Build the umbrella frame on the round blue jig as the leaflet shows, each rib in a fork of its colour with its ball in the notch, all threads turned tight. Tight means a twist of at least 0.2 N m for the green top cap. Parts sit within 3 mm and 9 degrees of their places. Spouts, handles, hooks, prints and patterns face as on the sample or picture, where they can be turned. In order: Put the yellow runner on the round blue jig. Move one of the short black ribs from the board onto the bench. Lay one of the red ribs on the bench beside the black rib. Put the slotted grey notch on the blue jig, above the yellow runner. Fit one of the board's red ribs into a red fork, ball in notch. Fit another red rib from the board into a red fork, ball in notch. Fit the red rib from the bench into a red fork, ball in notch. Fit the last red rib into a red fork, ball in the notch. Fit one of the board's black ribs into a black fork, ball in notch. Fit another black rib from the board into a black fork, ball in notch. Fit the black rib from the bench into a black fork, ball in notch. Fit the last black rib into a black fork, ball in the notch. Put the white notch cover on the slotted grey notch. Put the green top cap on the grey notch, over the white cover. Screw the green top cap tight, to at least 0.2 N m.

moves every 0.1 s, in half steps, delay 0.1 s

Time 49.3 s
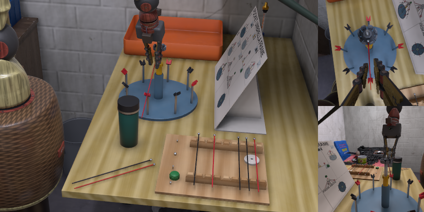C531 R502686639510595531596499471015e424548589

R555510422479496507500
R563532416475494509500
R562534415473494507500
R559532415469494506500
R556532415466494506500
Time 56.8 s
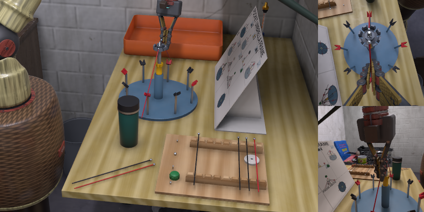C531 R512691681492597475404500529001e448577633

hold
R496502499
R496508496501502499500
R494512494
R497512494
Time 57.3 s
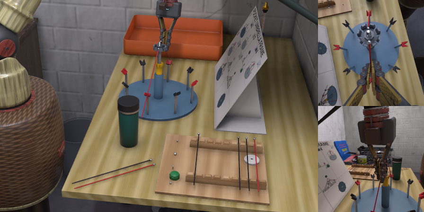C531 R512693681492597476405500530001e448577633

R496514496
R497514497
R497506497
hold
hold
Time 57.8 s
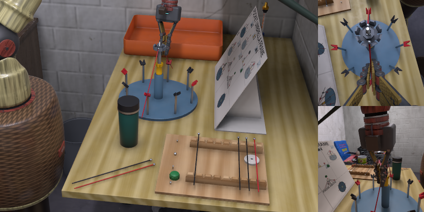C531 R512696680492597476405500530001e448578633

R497496497
R497496497500500500510
hold
hold
hold
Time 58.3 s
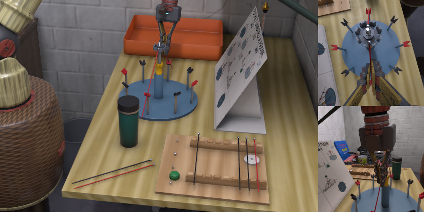C531 R512696680492597475405500530001e448578633

hold
hold
R497492500
R497472500
R499446501500502500494
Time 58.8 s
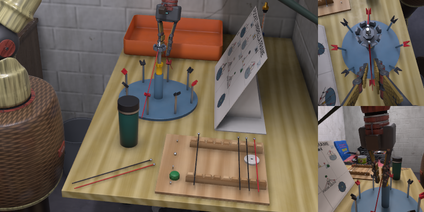C531 R512694680492597475405500530016e448577633

R499420499500510500500
R497406492501522499500
R496398473501536499500
R491402452503548500500
R488422427503556500500
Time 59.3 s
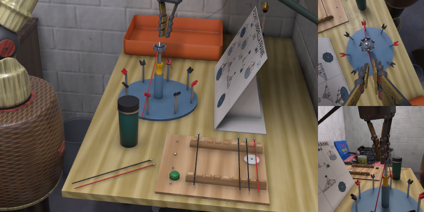C531 R511671676488597479415501553010e444566625

R484444408501560499500
R480472395501564499500
R478490391503568497500
R480504390503572497500
R478510391501574496500
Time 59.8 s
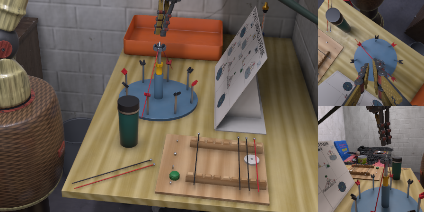C531 R507665649482598492461500592010e437552605

R478512394500574497500
R480510395500576497500
R478510397499576496500
R478510400497576494500
R478510403497576494500
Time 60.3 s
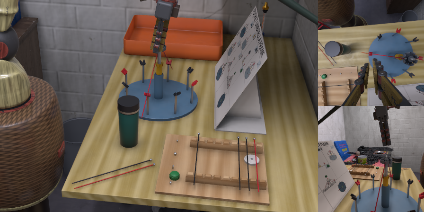C531 R502669621485599505530500595010e428544588

R478510403496576496500
R478510403497576497500
R480510404497576497500
R480510404494576497500
R477512404493576499500
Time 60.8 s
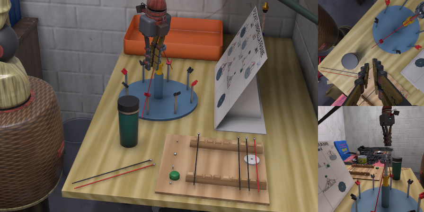C531 R497672596494599511586500552010e418540577

R477516404493576499500
R478522403493576499500
R480532404494576500500
R481542405494576500500
R483556410493576501500
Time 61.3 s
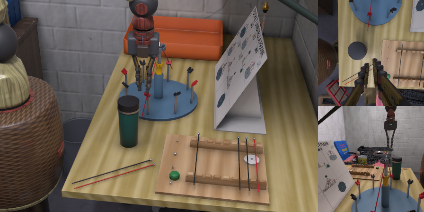C531 R492680570501600508599500483010e414540570

R483568415493574501500
R486580427493570501500
R487588439494566503500
R490598453494560503500
R493602465494554503500
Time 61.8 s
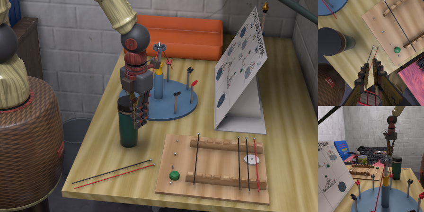C531 R489703552502600503569501427010e428547562

R494598477496546501500
R496586487497536500500
R497564494497522500500
R499542499499510499500
R500520500
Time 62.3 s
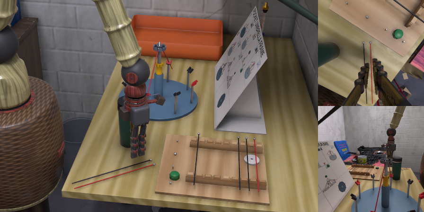C531 R488723549501600500545500411010e443559558

hold
hold
hold
hold
hold
hold
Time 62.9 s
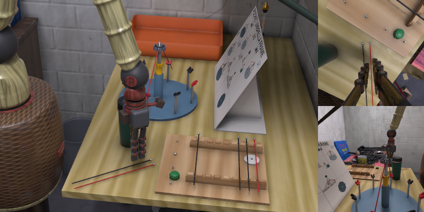C531 R488724549501600500545500411010e444560558

R499498501
hold
R499498499
hold
hold
R496520499
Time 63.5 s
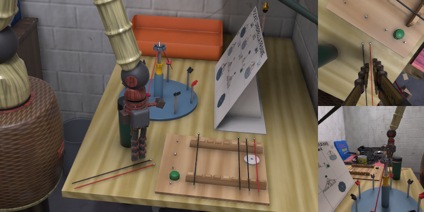C531 R488724549501600500545500411010e444560558

R494542497
R493550496
R496544496500502500500
R496536499
R494526500
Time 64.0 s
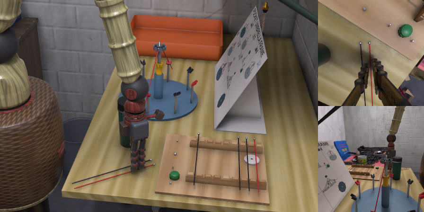C531 R487736548500600500544500410010e452568556

R497510500
hold
hold
R499500499500500500490
hold
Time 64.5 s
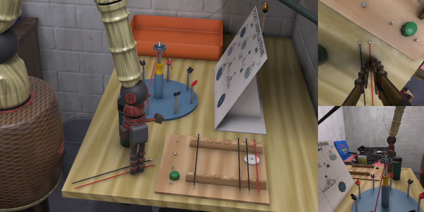C531 R487738549501600500544500410010e453570556

hold
hold
hold
R497498500
hold
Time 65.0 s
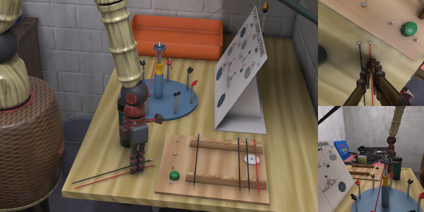C531 R487738548501600500544500410002e453570556

hold
hold
hold
hold
hold
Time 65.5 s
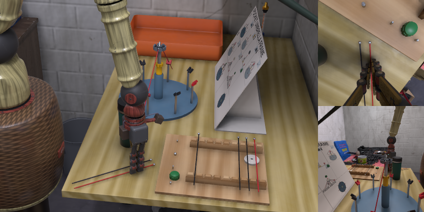C531 R487738549501600500544500410001e453570556

R500472500501498499500
R500444503501494499500
R506422520503478494500
R513418541507462490500
R523426556510450487500
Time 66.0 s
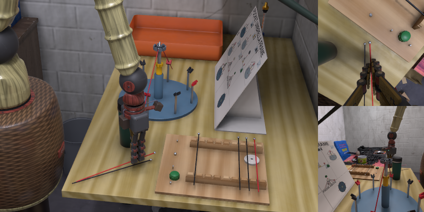C531 R489724553505600503557499418001e443559560

R529440565513442487500
R534450568517440489500
R537456565520440489500
R537458562521440490500
R537460562520440491500
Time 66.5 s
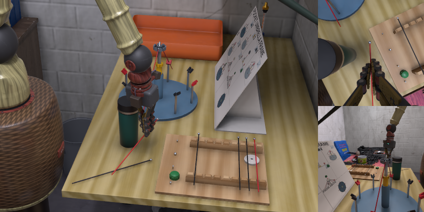C531 R498711570509597521591500459001e435556564

R538460566520440494500
R538462569521440496500
R541462572521438498500
R540464573521440501500
R539464578521440504500
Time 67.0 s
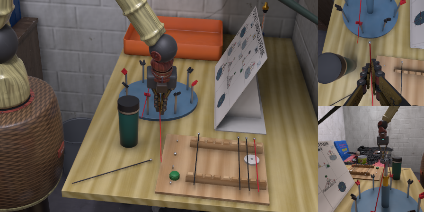C531 R509702589494592539599500514001e442559567

R536462583523440506500
R533462589521440507500
R532462593520440508500
R529462596517444511500
R524462597516446513500
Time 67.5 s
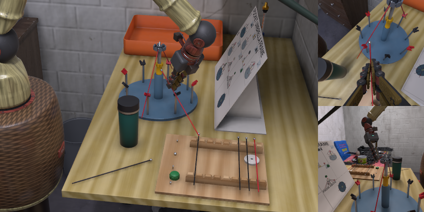C531 R518692613464583543577501563001e459570577

R519468600514448511500
R516474600511452511500
R512482602510456513500
R510490603507460513500
R507502598506466511500
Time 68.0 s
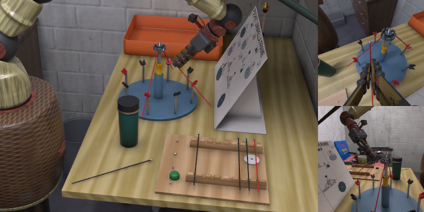C531 R523686641440575528543501590001e473587596

R505508586506472508500
R500510565504482507500
R499508544503492503500
R497502520
R496498504
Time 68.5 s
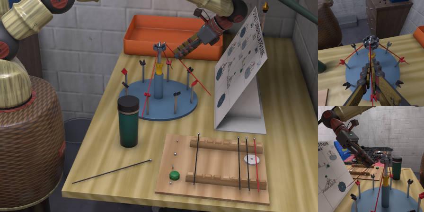C531 R525688657432571520529500596001e478601607

hold
hold
hold
hold
R494502500
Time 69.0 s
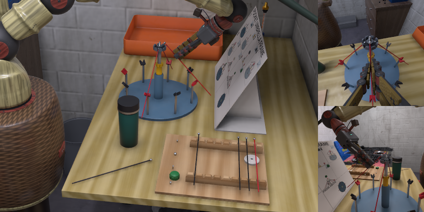C531 R525689657433571521530500596001e478601607

R493508501
R494512500
R496514499
R496514499
R494512497
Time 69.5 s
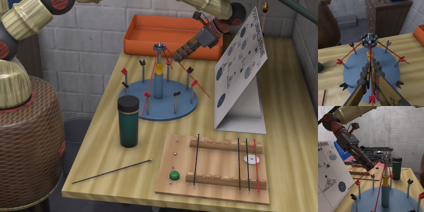C531 R524693657432571521530500596001e479603608

R494506497
hold
hold
hold
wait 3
R494494497
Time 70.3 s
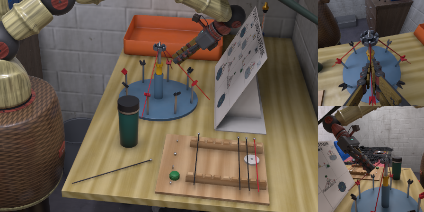C531 R524694657432571521530500595001e479604608

hold
hold
hold
R497498497500500500510
hold
hold
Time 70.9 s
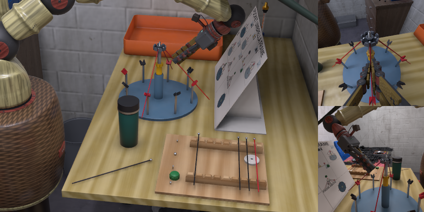C531 R524694657433571521530500596001e478603608

hold
hold
hold
R501482496500500500494
R511458491
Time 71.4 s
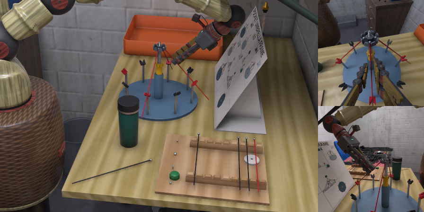C531 R524694657432571521530500596016e479603608

R527444473499506496500
R541448445497514489500
R545464418494522483500
R541488402491528480500
R532502402490530479500
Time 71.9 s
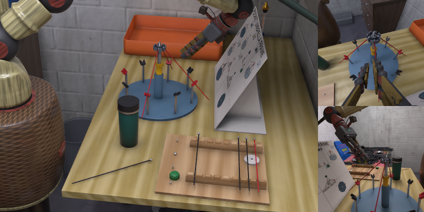C531 R534683644442577526541500591010e477592597

R526508408487530479500
R525506415486530477500
R524506419484528479500
R524504422483528480500
R525504426482530482500
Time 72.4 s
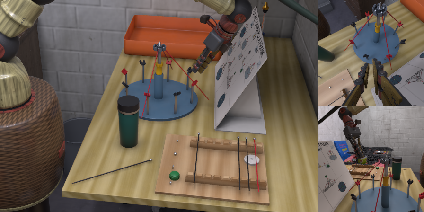C531 R541686621465589529564500576010e469579585

R528504429482530482500
R529504431480530483500
R532504433480530483500
R536504435479530485500
R538506436479530487500
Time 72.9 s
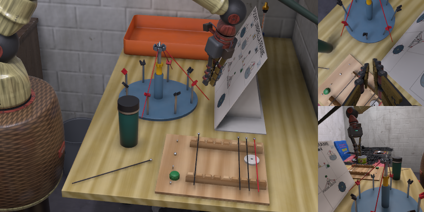C531 R550688602487597520583500555010e464573579

R545506438477530489500
R551508438477530489500
R553508438476530490500
R558512436475530492500
R562516438475530492500
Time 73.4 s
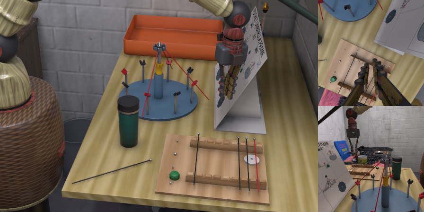C531 R564691585499600501595501530010e469578578

R563528439476530493500
R565542440475530494500
R561560445475528497500
R555578453475528497500
R542590463476526499500
